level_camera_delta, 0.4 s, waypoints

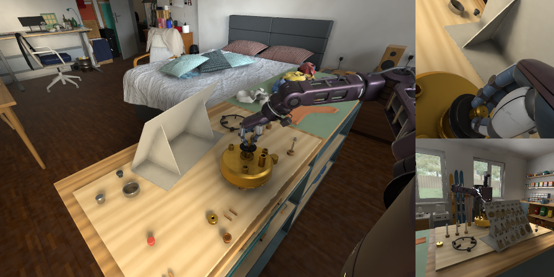R 137 411 560, -1 100 0, -97 -1 25, 7, tips 10 29 104, 20 48 105, 5 49 105, -8 34 49, -18 33 44. Base. Camera 573, -1 58 82, 100 1 0

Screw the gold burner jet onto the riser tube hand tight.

R500500501500502499499t500499500i500501500m500501500r500501499l500500499 B500500500
